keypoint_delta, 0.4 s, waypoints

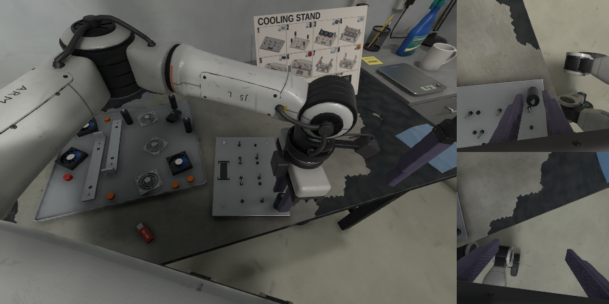R 366 301 162, 0 100 0, 97 0 -25, 128. L 122 412 192, 0 100 0, 6 0 -100, 37. Base. Head 15 52. Camera 469, 0 78 62, 100 0 0

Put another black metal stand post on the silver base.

R500500500 L469444533516500504484500498 B500500500 E500500
